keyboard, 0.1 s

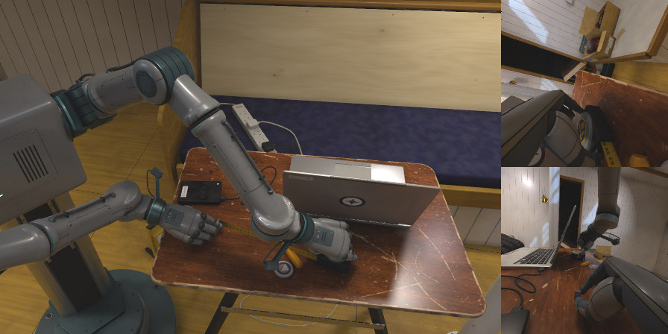R -100 773 626, 60 74 30, 72 -34 -60, 0, tips 16 37 121, 17 58 122, 6 36 87, -9 31 78, -18 32 70. L 176 761 536, 28 85 44, -92 10 38, 43, tips 14 -3 123, 16 -90 122, 7 -33 70, -8 -29 64, -17 -31 57. Camera 1552, -1 68 73, 100 2 0

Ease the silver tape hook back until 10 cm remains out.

R> w1 index 0 -1 0 L> x15
